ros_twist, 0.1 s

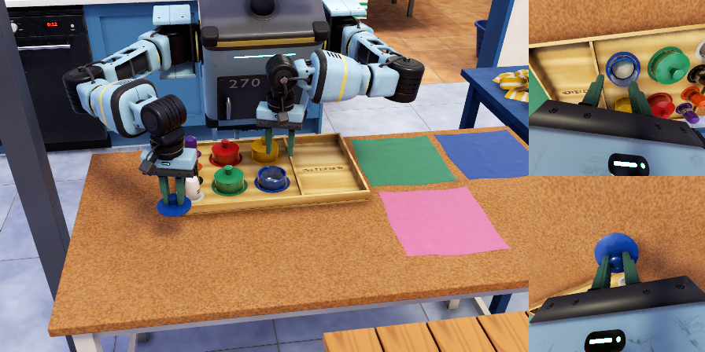R 580 -267 129, 1 0 -100, -26 -97 0, 21. L 423 1 136, 1 0 -100, -34 -94 0, 44. Base. Camera 1544 -205 838, -81 12 -57, 15 99 0

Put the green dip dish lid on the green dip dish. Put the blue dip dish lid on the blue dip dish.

right_twist: {linear: {x: -0.068, y: 0.094, z: 0.002}, angular: {x: 0.00, y: -0.01, z: 0.12}}
right_gripper: {position: 0.014}
left_twist: {linear: {x: 0.025, y: 0.201, z: -0.004}, angular: {x: -0.01, y: 0.03, z: 0.14}}
left_gripper: {position: 0.044}
cmd_vel: {linear: {x: 0.000, y: 0.000}, angular: {z: 0.00}}
